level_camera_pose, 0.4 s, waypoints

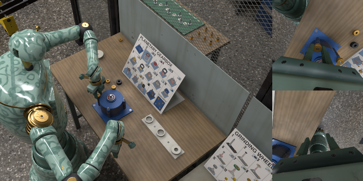R -94 1338 644, 0 100 1, -24 1 -97, 55. L -223 1385 1018, 0 100 0, 53 0 85, 27. Base. Camera 1511, 0 80 60, 100 0 0
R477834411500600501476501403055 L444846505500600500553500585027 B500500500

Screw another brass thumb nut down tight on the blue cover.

L444846504500600500600500505014
